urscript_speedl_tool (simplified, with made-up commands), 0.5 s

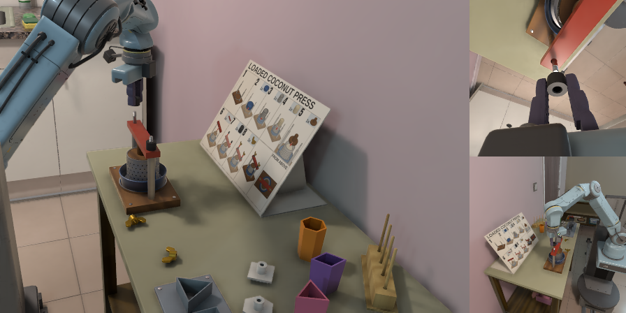R -208 400 1098, 0 100 -1, -36 -1 -93, 21. Camera 612, 3 44 90, 100 -8 0

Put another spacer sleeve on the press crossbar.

speedl(in_tool([-0.005, 0.000, 0.053, 0.01, -0.02, 0.00]), a=5)
rq_move(194)
